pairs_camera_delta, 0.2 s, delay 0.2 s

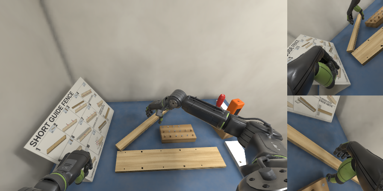R 59 127 751, 0 77 63, -73 -43 53, 62, tips 15 8 124, 21 85 126, 4 85 125, -13 86 122, -28 88 109. L -196 262 488, 5 59 80, -13 80 -58, 0, tips 21 -44 80, 17 -48 124, 6 -44 75, -10 -40 67, -22 -38 60. Base. Camera 1448, 0 -78 -63

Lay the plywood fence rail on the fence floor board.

R: position x=-17 y=+2 z=+32 rotation rx=+0.0 ry=+0.2 rz=-0.2 thumb thumb_x=-1 thumb_y=+1 thumb_z=+0 index index_x=+0 index_y=+0 index_z=+0 middle middle_x=+0 middle_y=+0 middle_z=+0 ring ring_x=+0 ring_y=-1 ring_z=+0 little little_x=+0 little_y=+0 little_z=+0 | L: position x=+0 y=+0 z=+0 rotation rx=+0.0 ry=+0.1 rz=-0.1 thumb thumb_x=+0 thumb_y=+0 thumb_z=+0 index index_x=+0 index_y=-1 index_z=+0 middle middle_x=+0 middle_y=+0 middle_z=+1 ring ring_x=+0 ring_y=+0 ring_z=+0 little little_x=-1 little_y=+0 little_z=+0
